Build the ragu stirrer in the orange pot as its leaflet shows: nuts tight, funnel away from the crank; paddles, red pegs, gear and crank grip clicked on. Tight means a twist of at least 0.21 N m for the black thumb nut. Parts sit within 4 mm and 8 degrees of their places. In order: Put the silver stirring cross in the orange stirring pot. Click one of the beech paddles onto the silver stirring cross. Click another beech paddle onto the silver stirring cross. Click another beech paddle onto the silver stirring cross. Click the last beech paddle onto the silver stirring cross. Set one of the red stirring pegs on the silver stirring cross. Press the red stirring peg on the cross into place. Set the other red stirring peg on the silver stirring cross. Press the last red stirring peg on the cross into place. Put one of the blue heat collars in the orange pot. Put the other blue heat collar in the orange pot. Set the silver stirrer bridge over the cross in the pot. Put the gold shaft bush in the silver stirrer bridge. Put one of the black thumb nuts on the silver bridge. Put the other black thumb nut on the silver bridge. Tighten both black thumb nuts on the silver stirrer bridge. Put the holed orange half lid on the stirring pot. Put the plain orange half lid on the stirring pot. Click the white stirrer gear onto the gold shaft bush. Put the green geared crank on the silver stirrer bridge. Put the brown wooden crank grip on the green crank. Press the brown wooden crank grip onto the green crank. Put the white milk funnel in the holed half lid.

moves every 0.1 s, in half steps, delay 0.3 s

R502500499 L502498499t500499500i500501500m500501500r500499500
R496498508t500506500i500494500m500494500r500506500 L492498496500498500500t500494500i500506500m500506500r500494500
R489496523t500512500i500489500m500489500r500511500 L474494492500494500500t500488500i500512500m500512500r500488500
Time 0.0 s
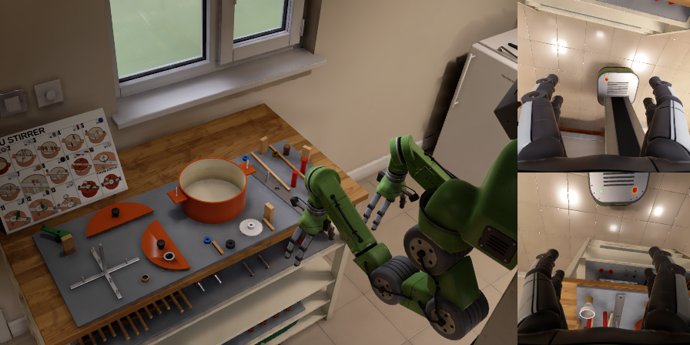C541 R618800558500600500428500431126t518426647i518574647m482574647r482426647e680765521 L557800520500600500572500569126t518574647i518426647m482426647r482574647e601765463

R476494552t500511500i500489500m500489500r500511500 L443490482500486500500t500489500i500511500m500511500r500488500
R463490584t500509499i500490499m500490499r500510499 L410484472500478500500t500491500i500511500m500511500r500489500
R461486610t500506500i500489500m500489500r500511500 L387482461500472500500t500494500i500511500m500511500r500489500
R473482626t500505500i500489500m500489500r500511500 L375478455501470502500t500495500i500511500m500511500r500489500
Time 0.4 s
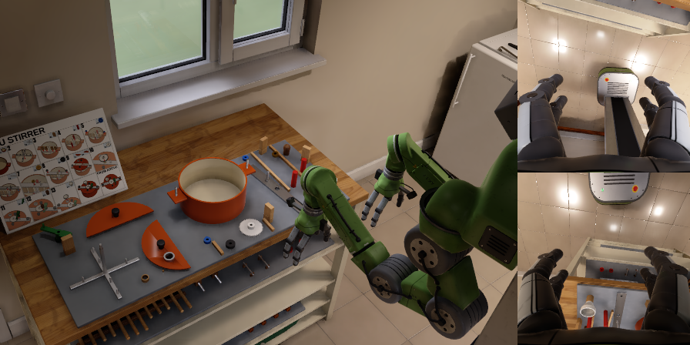C541 R616800562500600500428500431114t518435647i518565647m482565647r482435647e678765522 L553799518500600500570500572113t518565647i518435647m482435647r482565647e600764464

R498480633t500505500i500488500m500488500r500512500 L372476447500468503500t500495500i500511500m500511500r500489500
R527478629t500507500i500489500m500489500r500511500e481492541 L376476439500468503500t500493500i500511500m500511500r500489500e424466508
R561478617t500508500i500489500m500489500r500511500 L382476433500468503500t500492500i500511500m500511500r500489500
R585478603t500508500i500488500m500488500r500512500 L384474429500466503500t500491500i500511500m500511500r500488500
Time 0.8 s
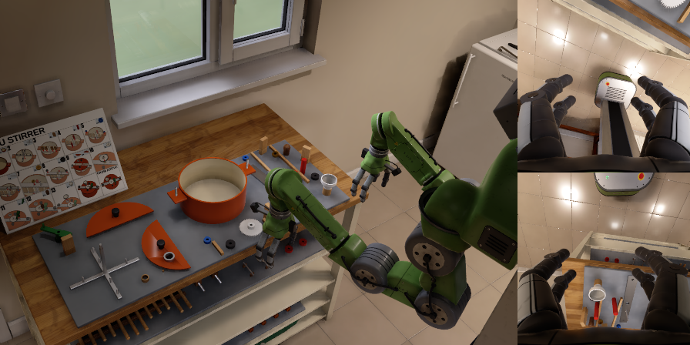C541 R609797587500600499428500431093t518444647i518552647m482552647r482448647e664761536 L527795510501600500553499585092t518556647i518448647m482448647r482551647e588760468

R601482584t500508500i500488500m500488500r500512500 L385474423500466503500t500491500i500512500m500512500r500488500
R606484567t500509500i500495500m500495500r500505500 L388476421501468504500t500491500i500512500m500512500r500488500
R590488546t500509500i500495500m500495500r500505500 L394478419501470504500t500492500i500512500m500512500r500488500
R563492528t500511500i500496500m500496500r500504500 L404478419498470504500t500489500i500513500m500513500r500487500
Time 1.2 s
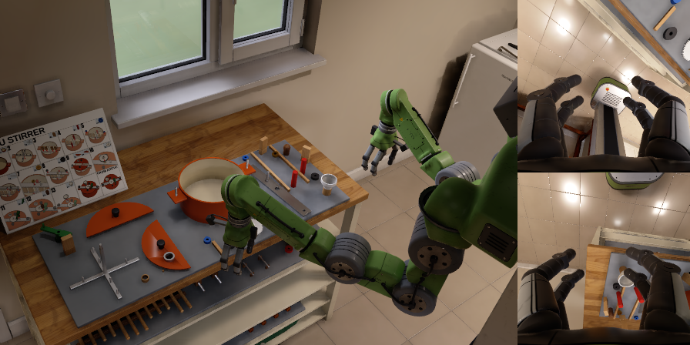C541 R623793611500600499428499431069t518453647i518538647m482538647r482462647e662756549 L501791495502600500531499595069t518546647i518461647m482461647r482538647e571753468

R535496514t500504500i500492499m500492499r500508499 L424482434498476504500t500488500i500506500m500506500r500494500
Rt500515497i500474493m500474493r500526493 L450488455501484504500t500488500i500506500m500506500r500494500
Rt500504500i500500499m500500499r500500499 L475492476500492503500t500488500
Ri500507501m500507501r500493501 Lt500491497i500516495m500516495r500484495
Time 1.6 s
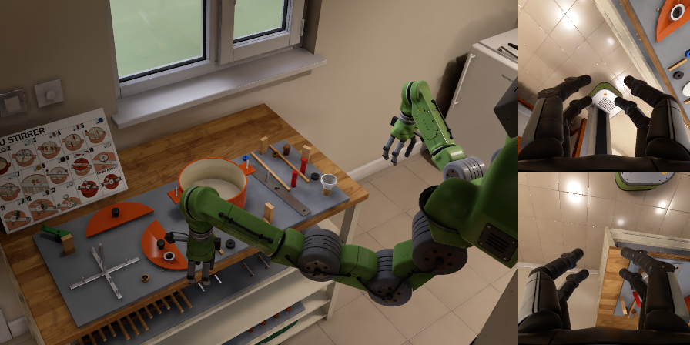C541 R639791620499600500428499431051t518465647i518532647m482532647r482468647e668754553 L479786478501600500508500600042t518534647i518476647m482476647r482523647e552746464

R504500499 L504498499500500503500t500498500i500502500m500502500r500499500
Lt500495498i500505498m500505498r500495498
Lt500499501i500494502m500494502r500507502
hold
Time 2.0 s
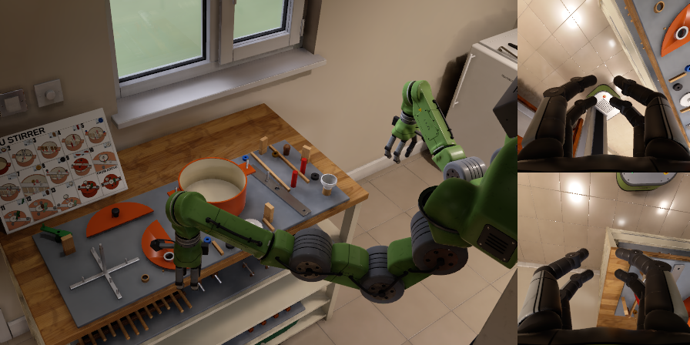C541 R640791620500600500428500431041t518471647i518527646m482527646r482473646e668754553 L474785474501600500503500600018t518520646i518486645m482486645r482514645e547743461

hold
R503498498
L504496499
L504496499
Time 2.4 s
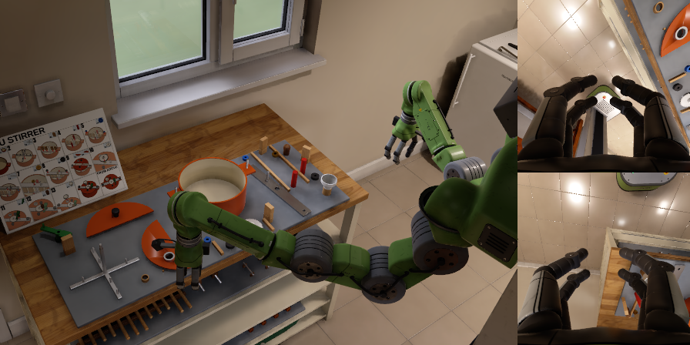C541 R640791620500600500428500431045t518470647i518530646m482530646r482470646e668754553 L474785474500600500503500600021t518519646i518482646m482482646r482519646e547744461

hold
hold
B501501500
B506505497
B514512493
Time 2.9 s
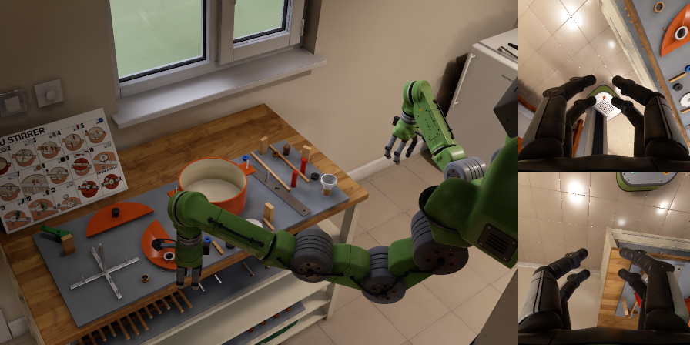C541 R640791620500600500428500431045t518470647i518530646m482530646r482470646e668753553 L474785474500600500503500600022t518519646i518481647m482481647r482520647e547744461

B523520489
B532527486
B540533483
B545538481
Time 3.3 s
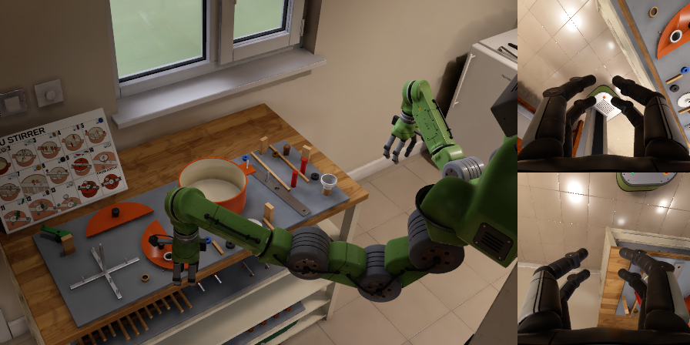C541 R638791621499600500427500432045t518470647i518530646m482530646r482470646e666753553 L470784477499600500505500600022t518519646i518481647m482481647r482520647e543744463

B548541479
B549541478
R506498498500500500500 B548540478
B545538479
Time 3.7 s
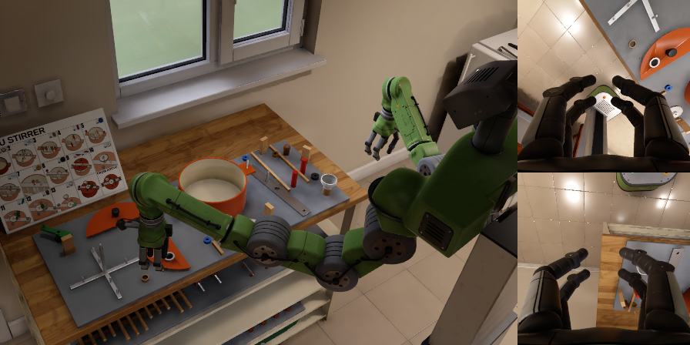C541 R622791625500600500423500436045t518470647i518530646m482530646r482470646e648754556 L446785490500600500510500600022t518519646i518481647m482481647r482520647e522744471

B540534482
B534529485
B526522488
B518515492
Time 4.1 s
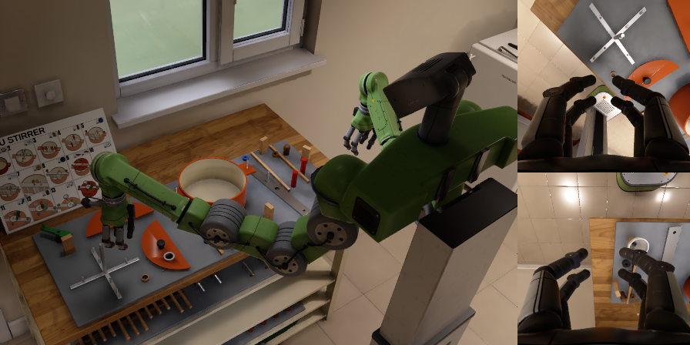C541 R605791630500600500419500441045t518470647i518530646m482530646r482470646e627753559 L421785507500600500516500599022t518519646i518481647m482481647r482520647e495744483

B508507496
hold
hold
hold
